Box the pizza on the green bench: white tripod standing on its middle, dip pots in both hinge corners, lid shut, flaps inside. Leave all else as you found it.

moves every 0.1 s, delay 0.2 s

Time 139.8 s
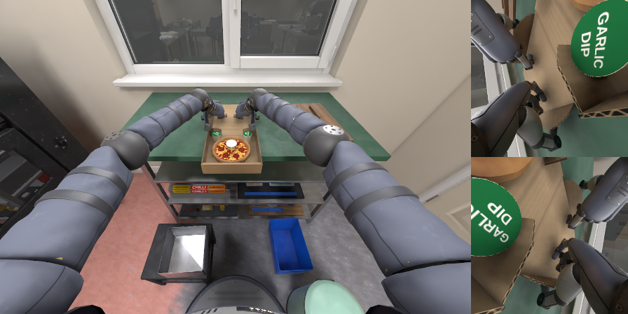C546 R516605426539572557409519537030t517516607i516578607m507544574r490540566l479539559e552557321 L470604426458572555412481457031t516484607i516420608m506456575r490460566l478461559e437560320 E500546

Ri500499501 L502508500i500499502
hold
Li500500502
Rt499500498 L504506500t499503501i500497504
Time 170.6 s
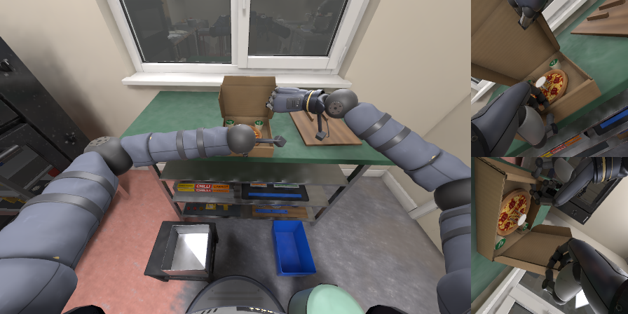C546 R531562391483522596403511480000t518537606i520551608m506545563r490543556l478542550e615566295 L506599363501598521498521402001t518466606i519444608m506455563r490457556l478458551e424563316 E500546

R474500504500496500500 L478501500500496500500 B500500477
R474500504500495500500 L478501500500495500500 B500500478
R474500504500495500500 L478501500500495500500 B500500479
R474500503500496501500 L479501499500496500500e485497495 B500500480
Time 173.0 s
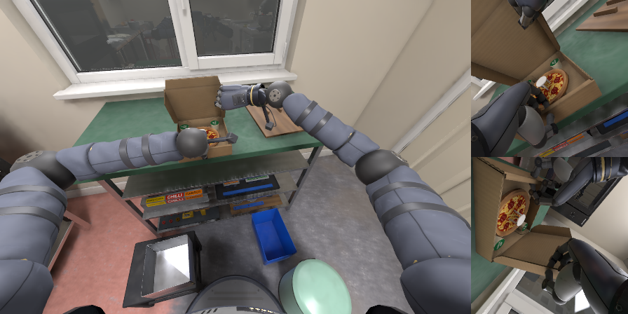C546 R488562394460522589410510457000t518537606i520551608m506545563r490543556l478542550e586568313 L470600360496598521522521405001t518466606i519444608m506455563r490457556l478458551e399563305 E500546

hold
L500500500
hold
hold
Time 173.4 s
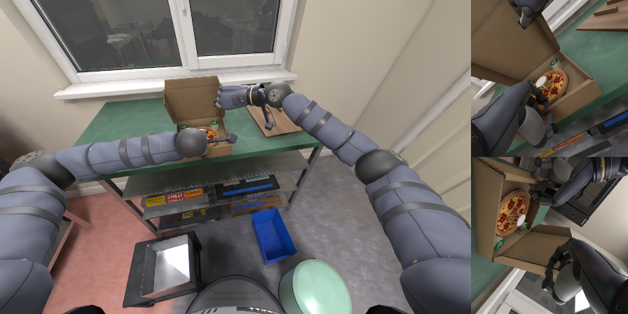C546 R488562394460522589410510457000t518537606i520551608m506545563r490543556l478542550e586568313 L470600360496598520522521405001t518466606i519444608m506455563r490457556l478458551e399563305 E500546

hold
hold
hold
hold
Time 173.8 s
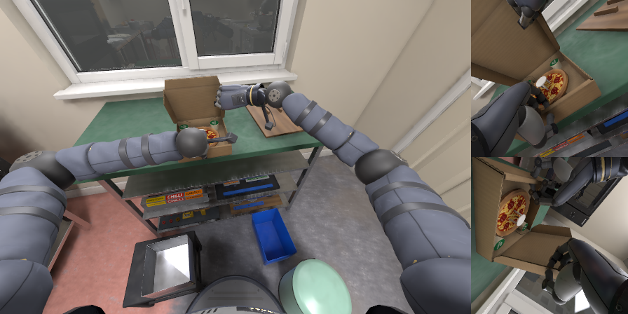C546 R488562394460522589410510457000t518537606i520551608m506545563r490543556l478542550e586568313 L470600360496598520522521405001t518466606i519444608m506455563r490457556l478458551e399563305 E500546

R500500500
hold
hold
hold
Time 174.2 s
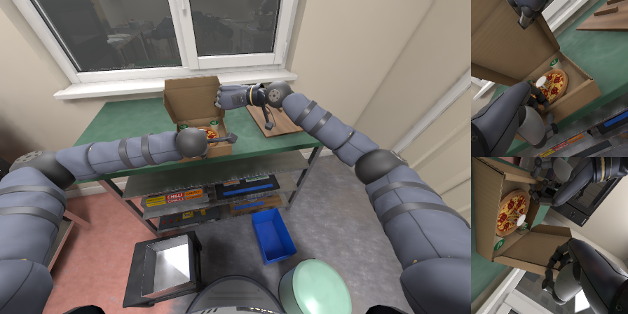C546 R488562394460522589410510457000t518537606i520551608m506545563r490543556l478542550e586568313 L470600360496598520522521405001t518466606i519444608m506455563r490457556l478458551e399563305 E500546

hold
hold
hold
hold
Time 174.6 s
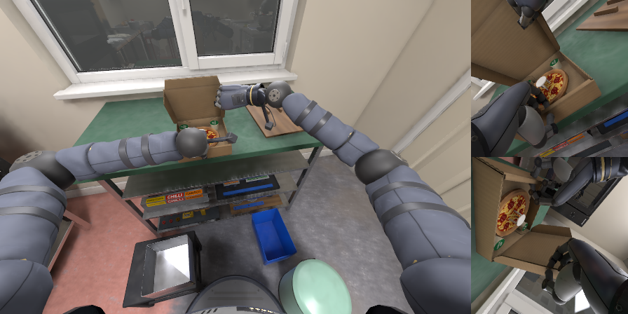C546 R488562394460522589410510457000t518537606i520551608m506545563r490543556l478542550e586568313 L470600360496598520522521405001t518466606i519444608m506455563r490457556l478458551e399563305 E500546

hold
hold
hold
hold
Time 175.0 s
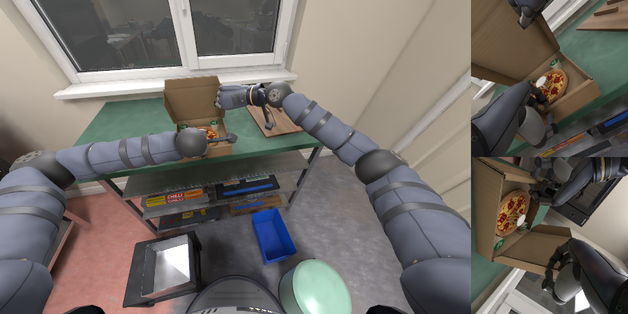C546 R488562394460522589410510457000t518537606i520551608m506545563r490543556l478542550e586568313 L470600360496598520522521405001t518466606i519444608m506455563r490457556l478458551e399563305 E500546

hold
hold
Lt500493497
hold
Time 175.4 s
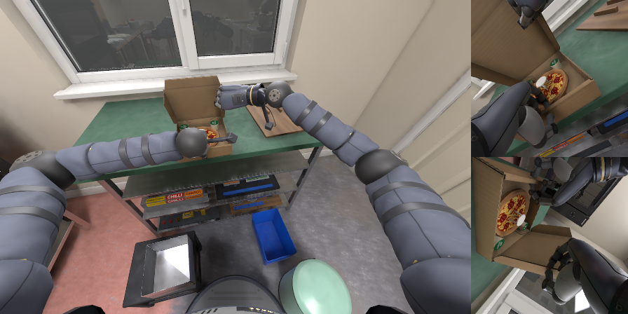C546 R488562394460522589410510457000t518537606i520551608m506545563r490543556l478542550e586568313 L470600360496598520522521405001t518466606i519444608m506455563r490457556l478458551e399563305 E500546

hold
hold
hold
hold
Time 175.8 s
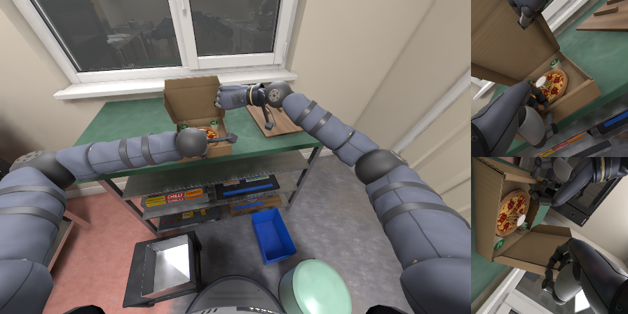C546 R488562394460522589410510457000t518537606i520551608m506545563r490543556l478542550e586568313 L470600360496598520522521405001t518466606i519444608m506455563r490457556l478458551e399563305 E500546

hold
hold
hold
hold
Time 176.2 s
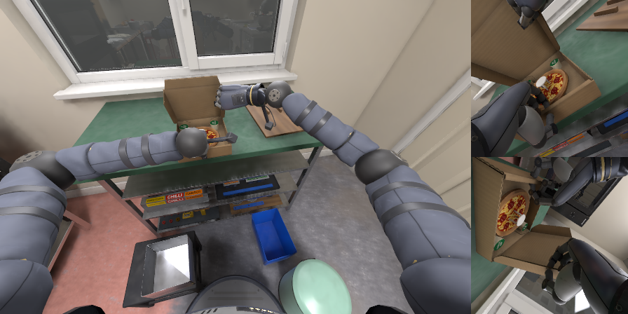C546 R488562394460522589410510457000t518537606i520551608m506545563r490543556l478542550e586568313 L470600360496598520522521405001t518466606i519444608m506455563r490457556l478458551e399563305 E500546

hold
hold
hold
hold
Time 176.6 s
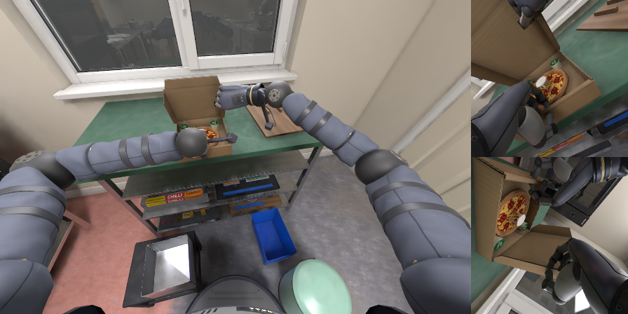C546 R488562394460522589410510457000t518537606i520551608m506545563r490543556l478542550e586568313 L470600360496598520522521405001t518466606i519444608m506455563r490457556l478458551e399563305 E500546

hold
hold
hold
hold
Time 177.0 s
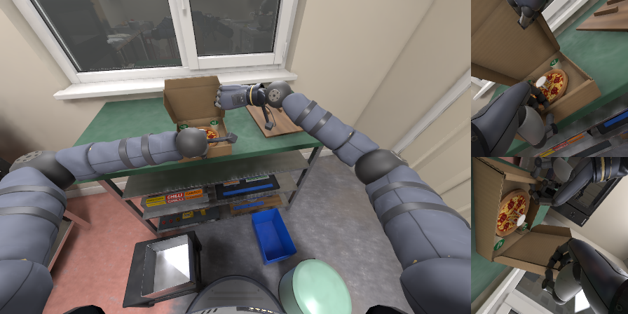C546 R488562394460522589410510457000t518537606i520551608m506545563r490543556l478542550e586568313 L470600360496598520522521405001t518466606i519444608m506455563r490457556l478458551e399563305 E500546

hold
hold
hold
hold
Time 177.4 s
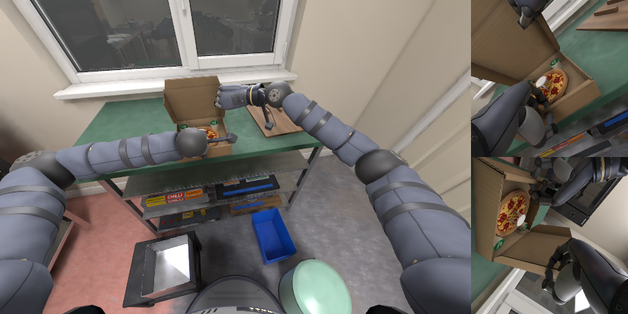C546 R488562394460522589410510457000t518537606i520551608m506545563r490543556l478542550e586568313 L470600360496598520522521405001t518466606i519444608m506455563r490457556l478458551e399563305 E500546

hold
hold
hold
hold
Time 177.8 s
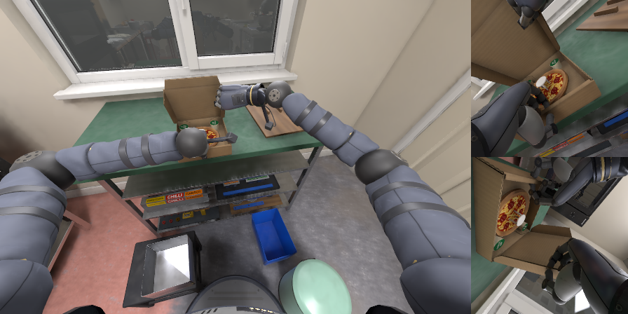C546 R488562394460522589410510457000t518537606i520551608m506545563r490543556l478542550e586568313 L470600360496598520522521405001t518466606i519444608m506455563r490457556l478458551e399563305 E500546

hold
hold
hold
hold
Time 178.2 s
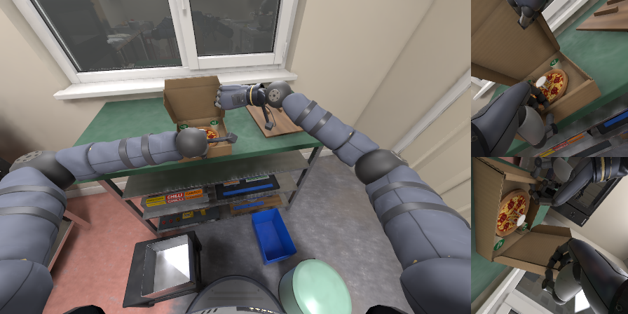C546 R488562394460522589410510457000t518537606i520551608m506545563r490543556l478542550e586568313 L470600360496598520522521405001t518466606i519444608m506455563r490457556l478458551e399563305 E500546

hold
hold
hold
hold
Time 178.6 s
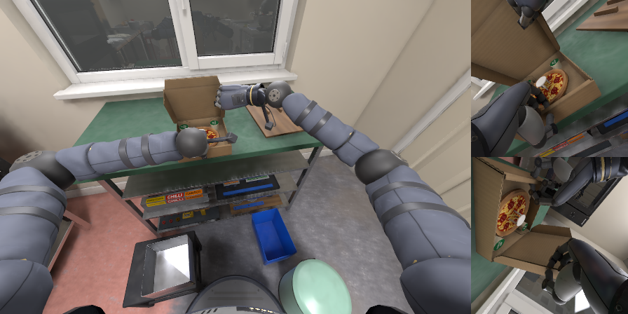C546 R488562394460522589410510457000t518537606i520551608m506545563r490543556l478542550e586568313 L470600360496598520522521405001t518466606i519444608m506455563r490457556l478458551e399563305 E500546

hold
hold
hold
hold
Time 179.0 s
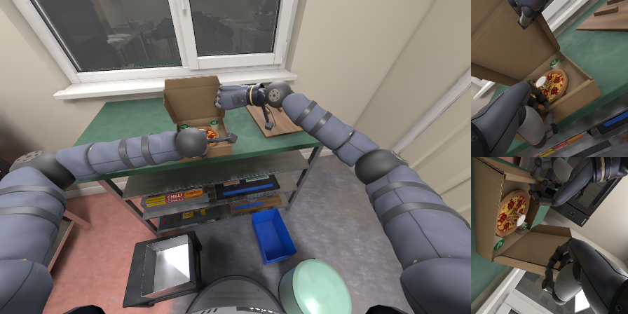C546 R488562394460522589410510457000t518537606i520551608m506545563r490543556l478542550e586568313 L470600360496598520522521405001t518466606i519444608m506455563r490457556l478458551e399563305 E500546

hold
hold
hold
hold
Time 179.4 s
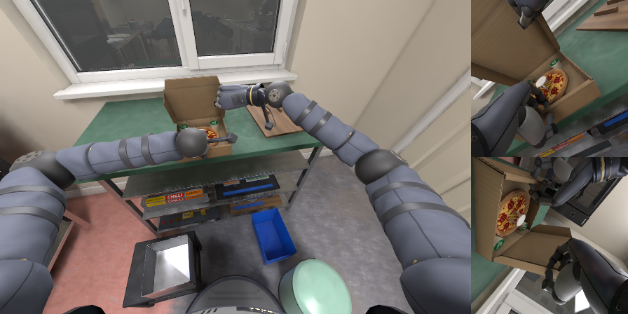C546 R488562394460522589410510457000t518537606i520551608m506545563r490543556l478542550e586568313 L470600360496598520522521405001t518466606i519444608m506455563r490457556l478458551e399563305 E500546

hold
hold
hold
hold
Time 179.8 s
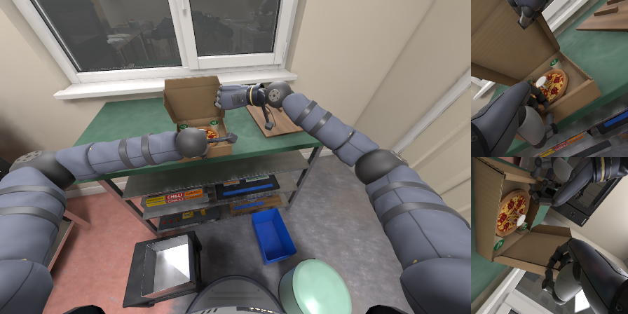C546 R488562394460522589410510457000t518537606i520551608m506545563r490543556l478542550e586568313 L470600360496598520522521405001t518466606i519444608m506455563r490457556l478458551e399563305 E500546

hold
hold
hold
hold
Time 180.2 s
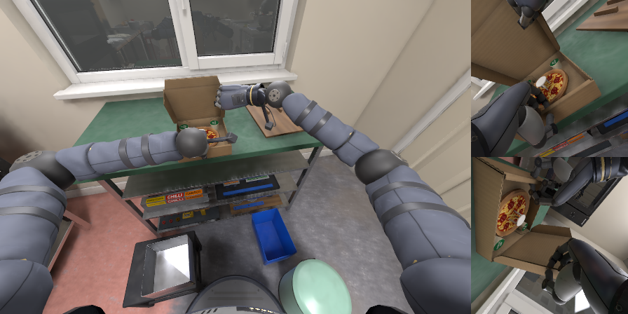C546 R488562394460522589410510457000t518537606i520551608m506545563r490543556l478542550e586568313 L470600360496598520522521405001t518466606i519444608m506455563r490457556l478458551e399563305 E500546

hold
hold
Lt500496499i500504498
Lt501500500i500501500
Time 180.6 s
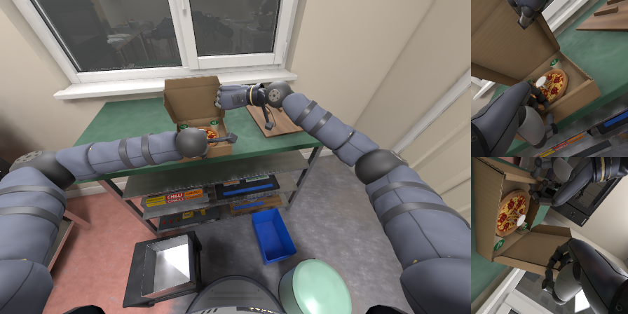C546 R488562394460522589410510457000t518537606i520551608m506545563r490543556l478542550e586568313 L470600360496598520522521405001t518466606i519444608m506455563r490457556l478458551e399563305 E500546

Lt500502500i500499500
Lt500504501i500497500
Lt500505501i500496499
Lt499507500i499490499m500501503r500501502l500501501
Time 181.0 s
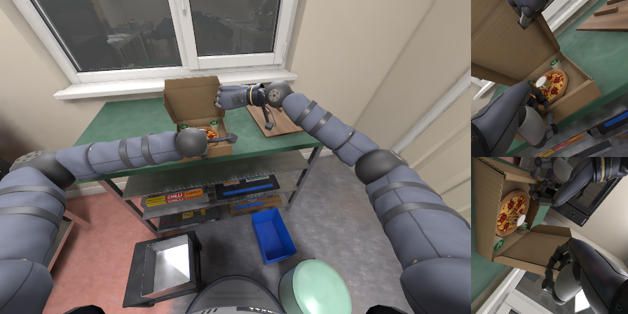C546 R488562394460522589410510457000t518537606i520551608m506545563r490543556l478542550e586568313 L470600360496598521522521405004t518467606i518443608m506455563r490457556l478458551e399563305 E500546

Lt500504500m500500506r500503503l500500503
Lt500502499i499495500m500500506r500502506l500501504
Lm500500506r500501504l501503504
Lm500500505l501502505
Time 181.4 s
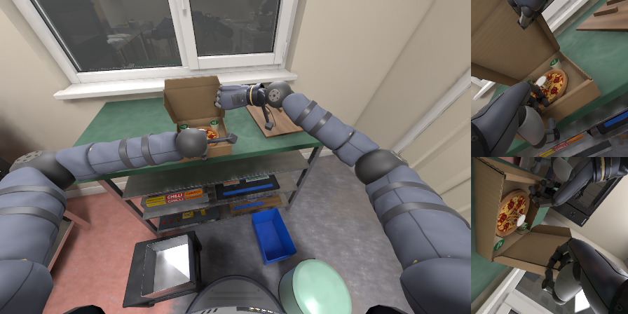C546 R488562394460522589410510457000t518537606i520551608m506545563r490543556l478542550e586568313 L470600360496598521522521405014t518473606i517433607m506456569r490460560l478459554e399563305 E500546

L500495500t499506501i499494500m500501504r500500502
L500486500m500500503r500500502
L499478500500501500500t499505500r500500502l500500502
L496473500500503501500i500498500r500500502
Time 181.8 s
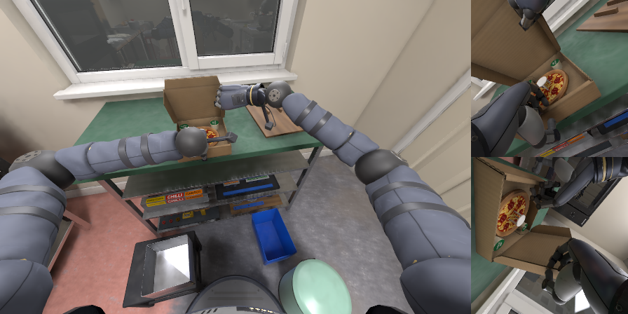C546 R488562394460522589410510457000t518537606i520551608m506545563r490543556l478542550e586568313 L470596360496598521521521405021t517478607i517428608m506456574r490460563l479461559e399561305 E500546

L491477500501507504500r500500502
L486486500502511506500r500500502
L483495500502514507500
L481498500502516508500
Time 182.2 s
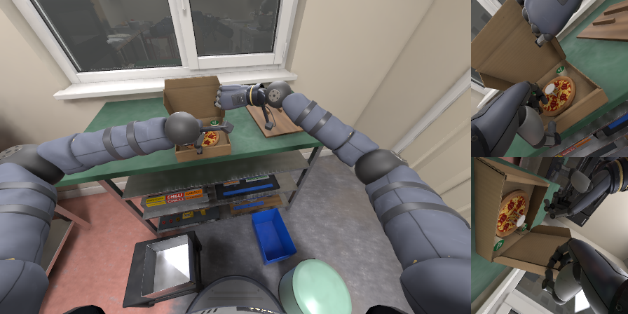C546 R488562394460522589410510457000t518537606i520551608m506545563r490543556l478542550e586568313 L467588360493597523511523403023t517479606i517427608m506456574r490460565l478461560e395557303 E500546

L480498500502516508500e476491479
L481497499502516508500
L481497499503516508500
L481498500503516508500
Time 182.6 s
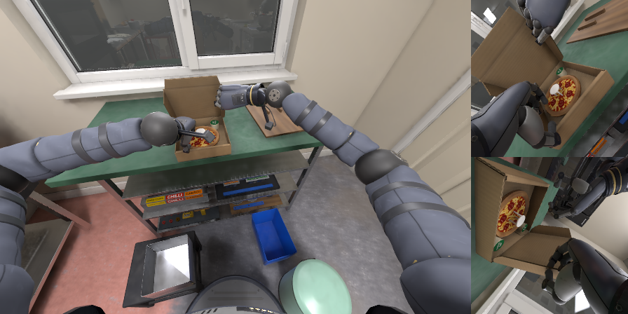C546 R488562394460522589410510457000t518537606i520551608m506545563r490543556l478542550e586568313 L457586360486595529481526405023t517479606i517427608m506456574r490460566l478461560e384553294 E500546

L480498500502515508500
L481497500502515508500
L481497500502516508500
L480498500502516508500
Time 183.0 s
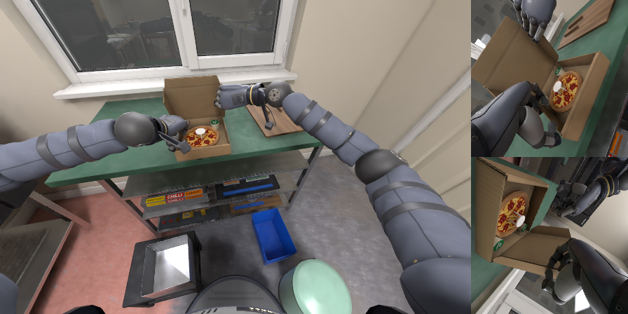C546 R488562394460522589410510457000t518537606i520551608m506545563r490543556l478542550e586568313 L449585360483592535459526412023t517479606i517427608m506456574r490460566l478461560e376552284 E500546

L480498500502515508500
L480498500502516508500
L481498499502516508500
L480498499502516508500
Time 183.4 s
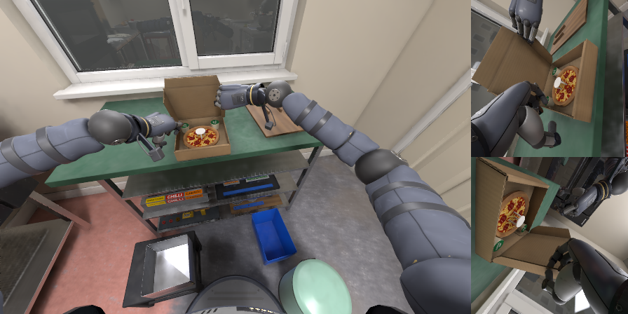C546 R488562394460522589410510457000t518537606i520551608m506545563r490543556l478542550e586568313 L441584360481589542436521426023t517479606i517427608m506456574r490460566l478461560e370551274 E500546

L480497500502516508500
L480497500503516508500
L480498500503516508500
L480498500502515508500
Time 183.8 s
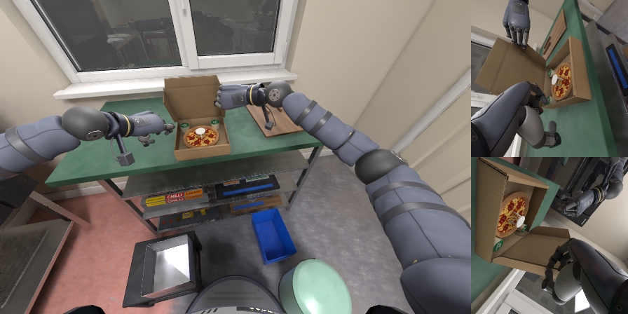C546 R488562394460522589410510457000t518537606i520551608m506545563r490543556l478542550e586568313 L432583360482585550418515444023t517479606i517427608m506456574r490460566l478461560e367549266 E500546

L480498500502516508500
L479497501502516508500
L483495506499513503500e500496501
Re500498500 L489493512493508496500e504495512
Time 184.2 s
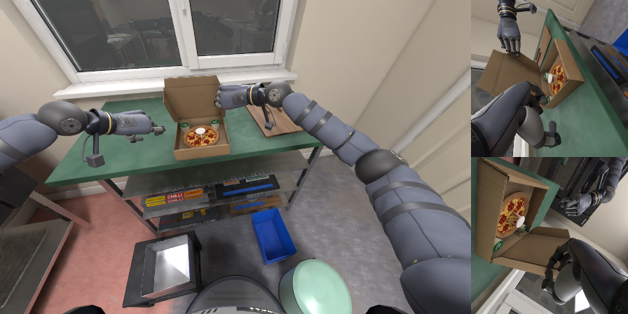C546 R488562394460522589410510457000t518537606i520551608m506545563r490543556l478542550e586568313 L423582361485581557406506466023t517479606i517427608m506456574r490460566l478461560e365549261 E500546

L496492516490502491500
L501492517489498488500
L503492516488495487500
L504493515488495488500
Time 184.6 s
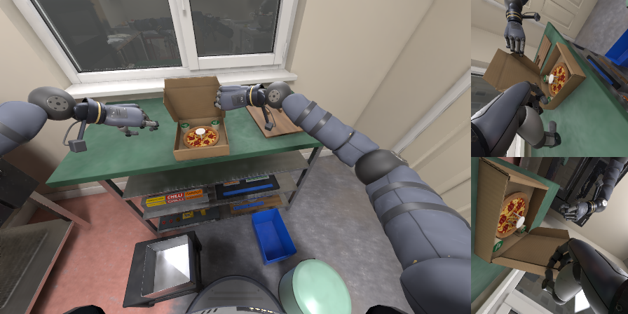C546 R488562394460522589410510457000t518537606i520551608m506545563r490543556l478542550e586568313 L421579366498588547406513470023t517479606i517427608m506456574r490460566l478461560e367548268 E500546

L504493516489495488500
L503494516489494487500
L503494516489494487500
L503494516488495488500
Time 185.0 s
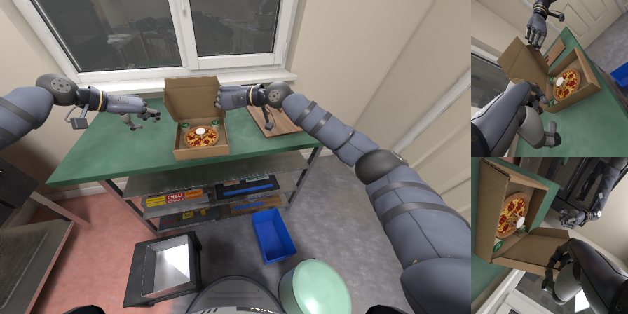C546 R488562394460522589410510457000t518537606i520551608m506545563r490543556l478542550e586568313 L423576374514595528414526457023t517479606i517427608m506456574r490460566l478461560e372548276 E500546

L503494516488495488500
L503494515489495488500
L503494515489494488500
Re500501500 L503494516489494488500e514498517
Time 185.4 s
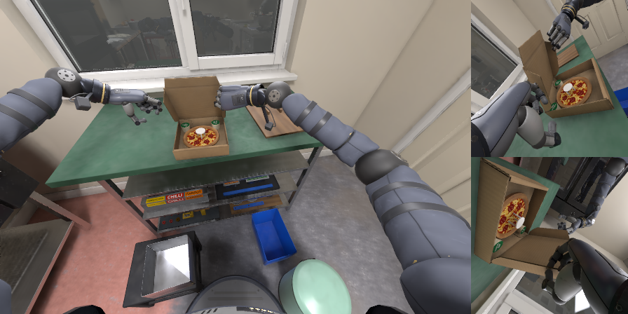C546 R488563394460522589410510457000t518537606i520551608m506545563r490543556l478542550e586568313 L425574379529595515421532447023t517479606i517427608m506456574r490460566l478461560e377549285 E500546

L503494516489495487500e515499517
L503494515489495487500e517499518
L503495515489495488500e517501518
L503495514489495489500
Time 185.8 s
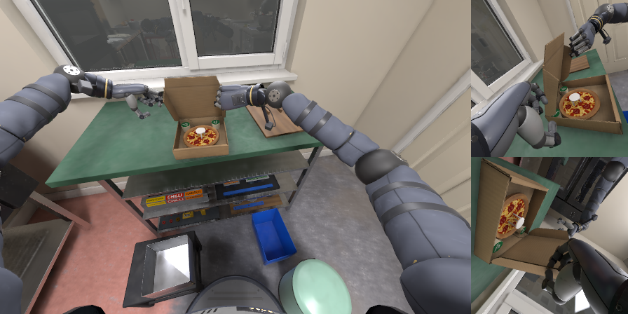C546 R488562394460522589410510457000t518537606i520551608m506545563r490543556l478542550e586568313 L427571385546589502433536435023t517479606i517427608m506456574r490460566l478461560e384548293 E500546

L504497513490495490500
L507497511493496492500
Re500501500 L512499506496497494500e508507507
L518501503498499497500
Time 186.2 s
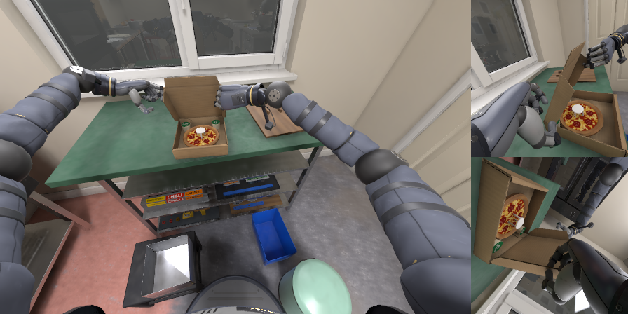C546 R488562394460522589410510457000t518537606i520551608m506545563r490543556l478542550e586568313 L429569391559580493443536426023t517479606i517427608m506456574r490460566l478461560e391549300 E500546

L520502501
L518501500
L512502499
L507501499500500500500
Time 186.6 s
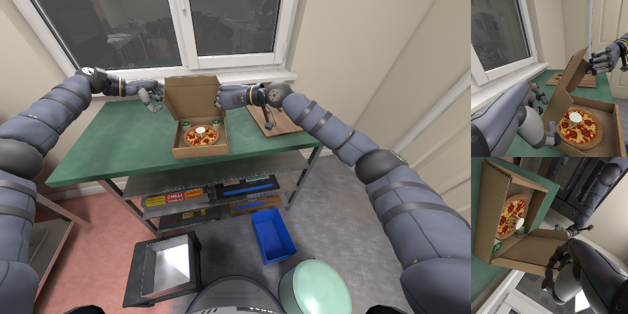C546 R488562394460522589410510457000t518537606i520551608m506545563r490543556l478542550e586568313 L437569392562578492445536424022t517479606i517430606m506456574r490460566l478461560e392551301 E500546

hold
hold
hold
hold
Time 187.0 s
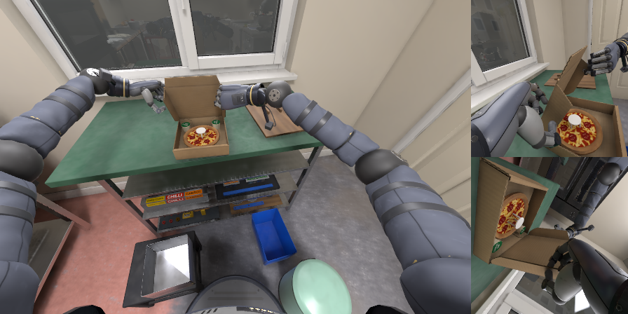C546 R488562394460522589410510457000t518537606i520550608m506545563r490543556l478542550e586568313 L439569392562578492445536424023t517479606i517427608m506456574r490460566l478461560e391552301 E500546

hold
hold
hold
R499501500500503501500 L502500501500501500500
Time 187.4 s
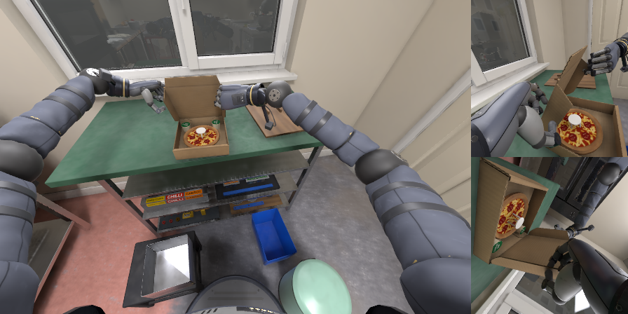C546 R488562394460522589410510457000t518537606i520550608m506545563r490543556l478542550e586568313 L438569392562578492445536424023t517479606i517427608m506456574r490460566l478461560e391552301 E500546

R498501500500506502500 L504500503500503500500
R497502500500509504500 L506500505500504500500
R495503500500512505500 L506501505500505500500
R494503500500514506500 L505501503500504500500
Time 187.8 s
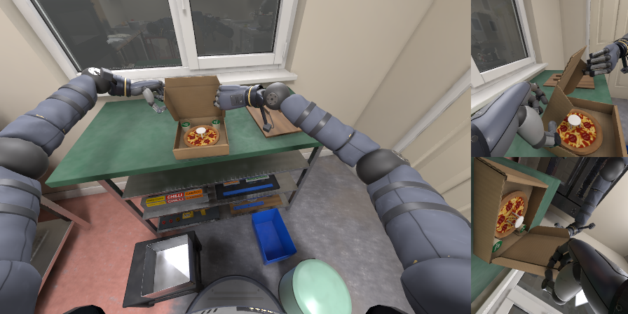C546 R487562394467520592407507465000t518537606i520550608m506545563r490543556l478542550e586568313 L440569393561578490443536426023t517479606i517427608m506456574r490460566l478461560e395551304 E500546

R493503500500515507500 L505501502501502500500
R494502500500514506500 L506501500502501501500
R496502500500512505500 L506502499
R497502501500509504500 L506502499501500500500
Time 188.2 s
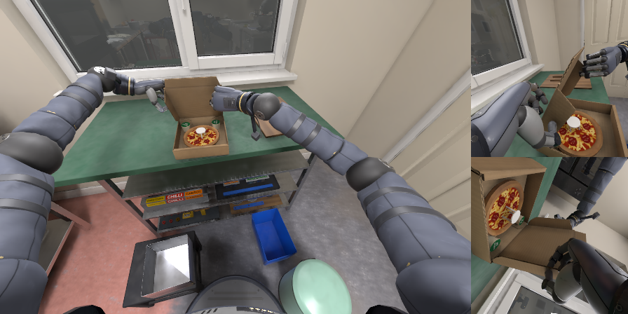C546 R486563394486518597401498487000t518536606i520550608m506545563r490543556l478542550e581577312 L443570393560579489439537430023t516480606i517427608m506456574r490460566l478461560e398551306 E500546

R497501501500506502500 L506502498502500500500
hold
R499501500
hold
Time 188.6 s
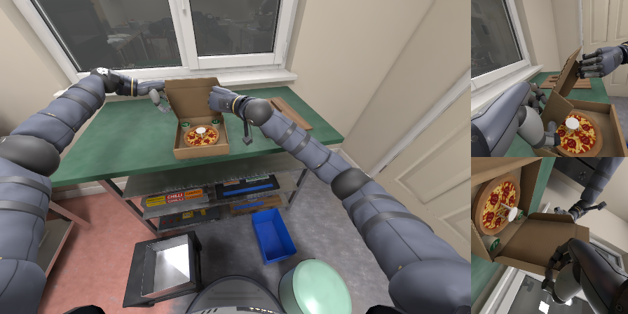C546 R486563394493518598400495494000t518536606i520550608m506545563r490543556l478542550e576583311 L444570393560579490439538430023t516479606i517427608m506456574r490460566l478461560e397552305 E500546

hold
Lt501499501
R499502500501500501500 L501501500
R500504498503500501500 L501503498503500500500
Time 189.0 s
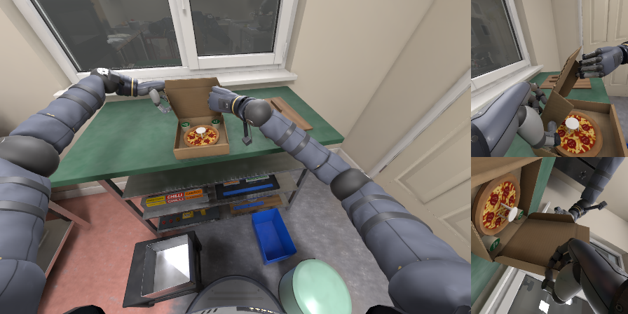C546 R486563394493518598400495494000t518536606i520550608m506545563r490543556l478542550e576583311 L444570393560579490439538430023t516480606i517427608m506456574r490460566l478461560e397552305 E500546

R500508494504501502500 L501505495506499501500t501499500
R500512491507501502500 L501507492509499502500
R500515489509501503500 L501509489512499502500
R501515489509500503500 L501510488513499501500
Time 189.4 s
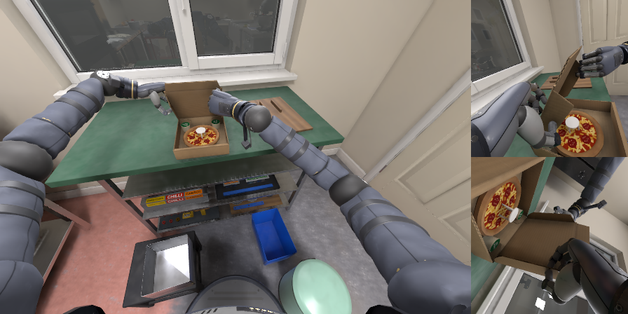C546 R486565391493511599400492494000t518536606i520550608m506545563r490543556l478542550e576590308 L444572391559581497439542433023t517480607i517427608m506456574r490460566l478461560e391555301 E500546

R502516488508500502500 L502511487513500501500
R502516488509500502500 L502511487513500502500t501498499e483509481
R502515489509500502500 L502512488512500502500m499501500e485507481
R502514490509500501500 L502511490511500502500
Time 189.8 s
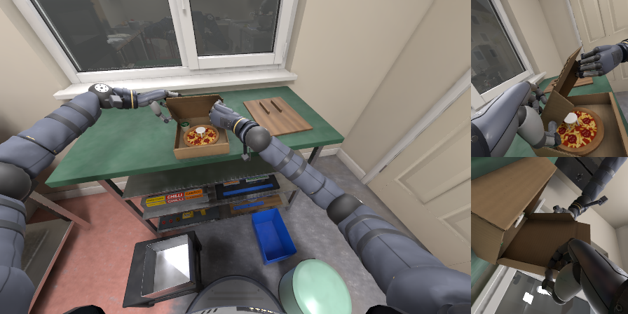C546 R487572385493496600401489493000t518536606i520550608m506545563r490543556l478542550e576602299 L445577385556581516438554444023t517479607i517427608m506456574r490460566l478461560e383560291 E500546

R502513491508500501500 L502510493509500501500t500498500
R501511494506500501500 L501508495507500501500m500501500
R501507496504500500500 L500505497505500500500
R502504498502499498500 L498503498502500500500
